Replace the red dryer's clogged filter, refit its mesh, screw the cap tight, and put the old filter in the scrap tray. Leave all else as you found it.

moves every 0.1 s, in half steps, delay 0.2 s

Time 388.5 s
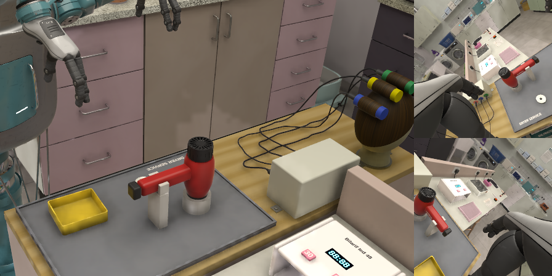C533 R436634483500600500574500433096t515488623i521606624m504606625e360605458 L474625563500600500427500568096t515512623i521394624m504394625e469612642

hold
B505500500
B517500500
B532500500
B545500499
B553500499
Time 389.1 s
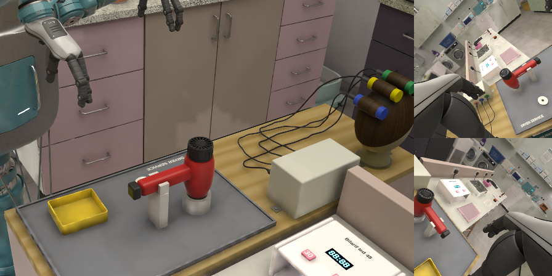C533 R441633479500600500574500433096t515488623i521606624m504606625e365605453 L478625558500600500427500568096t515512623i521394624m504394625e474612637

B554500500
B549500500
B540500500
B526500500
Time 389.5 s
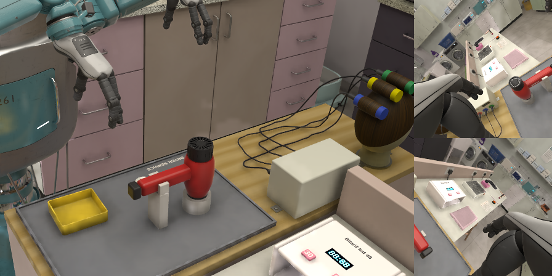C533 R458634462500600500574500432096t515488623i521606624m504606625e382606438 L496625542500600500427500568096t515512623i521394624m504394625e491612621

B510500500
hold
hold
hold
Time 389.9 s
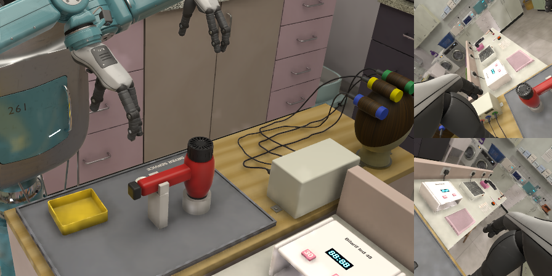C533 R463633458500600500574500432096t515488623i521606624m504606625e388605433 L501625537500600500427500568096t515512623i521394624m504394625e496612616

hold
hold
hold
hold
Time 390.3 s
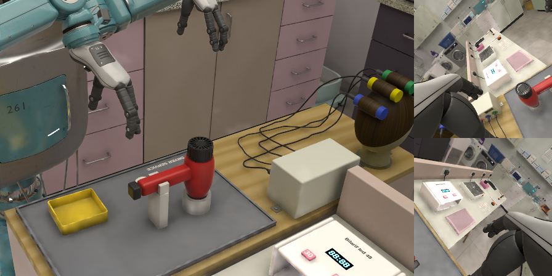C533 R463634458500600500574500432096t515488623i521606624m504606625e387605433 L501625537500600500427500568096t515512623i521394624m504394625e496612616

hold
R498500495500486500500 L500506494500514500500t500495501i500505501m500506500
R497498488500468500500 L502512486500534500500t500489501i500511501m500511500
R495496481500448500500 L503520473500556500500t500489501i500512501m500512500
